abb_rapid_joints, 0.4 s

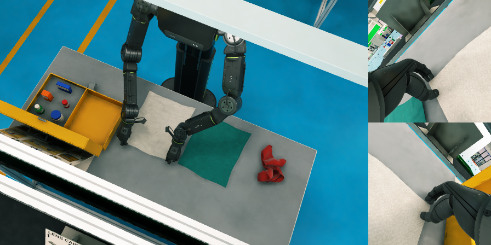R joints 20 10 -35 63 -2 -43 38, 547 -124 19, 0 0 -100, 100 1 0, 28, tips 13 19 105, 20 60 106, 5 60 105, -9 34 55, -18 33 50. L joints 51 24 -103 67 13 -41 93, 536 130 19, 0 0 -100, -100 0 0, 28, tips 13 -19 104, 20 -60 105, 5 -60 105, -8 -34 56, -18 -33 50. Torso joints 916. Base. Camera 1054 310 1894, -36 -10 -93, -40 92 6
T_ROB_R: MoveAbsJ [19.9,10.3,-35.2,63.2,-2.4,-43.3,37.9], vmax, fine, tool0;
T_ROB_R: g_MoveTo 28.0;
T_ROB_R: Set_thumb [12.5,19.2,104.8];
T_ROB_R: Set_index [20.1,59.9,105.6];
T_ROB_R: Set_middle [5.3,59.8,105.3];
T_ROB_R: Set_ring [-8.5,33.8,55.3];
T_ROB_R: Set_little [-18.2,33.0,49.9];
T_ROB_L: MoveAbsJ [51.2,24.3,-103.3,66.6,12.7,-40.8,92.5], vmax, fine, tool0;
T_ROB_L: g_MoveTo 28.2;
T_ROB_L: Set_thumb [12.8,-19.0,104.3];
T_ROB_L: Set_index [19.6,-59.9,105.2];
T_ROB_L: Set_middle [5.0,-59.7,104.7];
T_ROB_L: Set_ring [-8.2,-33.6,55.7];
T_ROB_L: Set_little [-17.9,-32.7,50.1];
Set_torso [916.0];
Set_base [0.0,0.0,0.0];

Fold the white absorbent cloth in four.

T_ROB_R: MoveAbsJ [20.2,9.8,-35.2,61.3,-2.9,-41.9,38.1], vmax, fine, tool0;
T_ROB_R: g_MoveTo 27.7;
T_ROB_R: Set_thumb [12.3,19.3,104.8];
T_ROB_R: Set_index [19.9,60.1,105.6];
T_ROB_R: Set_middle [5.3,60.4,105.5];
T_ROB_R: Set_ring [-8.6,33.9,55.5];
T_ROB_R: Set_little [-17.6,33.1,49.1];
T_ROB_L: MoveAbsJ [50.4,23.4,-103.1,64.8,12.0,-40.0,92.8], vmax, fine, tool0;
T_ROB_L: g_MoveTo 28.8;
T_ROB_L: Set_thumb [12.9,-18.5,104.6];
T_ROB_L: Set_index [19.6,-60.1,105.2];
T_ROB_L: Set_middle [5.0,-59.9,104.8];
T_ROB_L: Set_ring [-8.2,-33.6,55.8];
T_ROB_L: Set_little [-18.1,-32.7,49.6];
Set_base [0.0,-0.1,0.0];
